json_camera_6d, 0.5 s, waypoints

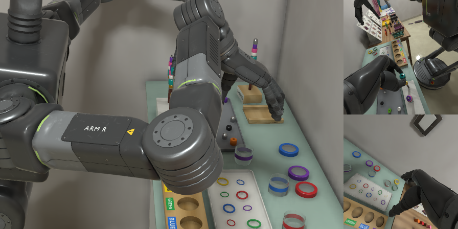R 143 -9 1123, -4 88 48, 100 0 8, 96, tips 15 -12 123, 21 106 124, 4 106 125, -13 107 122, -28 104 102. L 9 -121 1497, -40 83 39, -16 -48 86, 5, tips 15 -34 124, 16 -63 125, 6 -44 70, -10 -41 62, -22 -40 56. Base. Camera 1584, 4 -87 -48
{"right": {"position": [0.143, -0.009, 1.123], "rotation": [-0.072, -0.484, 0.872, 0.996, 0.003, 0.084], "gripper": 0.096, "thumb": [0.015, -0.012, 0.123], "index": [0.021, 0.106, 0.124], "middle": [0.004, 0.106, 0.125], "ring": [-0.013, 0.107, 0.122], "little": [-0.028, 0.104, 0.102]}, "left": {"position": [0.009, -0.121, 1.497], "rotation": [-0.902, -0.287, -0.323, -0.156, -0.481, 0.863], "gripper": 0.005, "thumb": [0.015, -0.034, 0.124], "index": [0.016, -0.063, 0.125], "middle": [0.006, -0.044, 0.070], "ring": [-0.010, -0.041, 0.062], "little": [-0.022, -0.040, 0.056]}, "base": [0.000, 0.000, 0.000]}

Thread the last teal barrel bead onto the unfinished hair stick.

{"right": {"position": [0.143, -0.009, 1.123], "rotation": [-0.072, -0.484, 0.872, 0.996, 0.003, 0.084], "gripper": 0.096, "thumb": [0.015, -0.012, 0.123], "index": [0.021, 0.106, 0.124], "middle": [0.004, 0.106, 0.125], "ring": [-0.013, 0.107, 0.122], "little": [-0.028, 0.104, 0.102]}, "left": {"position": [0.007, -0.078, 1.521], "rotation": [-0.902, -0.286, -0.322, -0.156, -0.481, 0.863], "gripper": 0.000, "thumb": [0.015, -0.038, 0.123], "index": [0.016, -0.059, 0.124], "middle": [0.006, -0.044, 0.070], "ring": [-0.010, -0.041, 0.062], "little": [-0.021, -0.040, 0.056]}, "base": [0.000, 0.000, 0.000]}
